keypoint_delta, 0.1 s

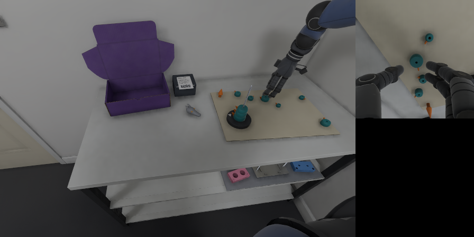R 472 519 693, -16 99 6, -41 -1 -91, 50, tips 0 -37 177, 15 35 178, -15 35 178. Base. Camera 593, 0 73 69, 100 0 0

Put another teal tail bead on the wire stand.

R501508499500499502499500502i500499500m500500500 B500500500
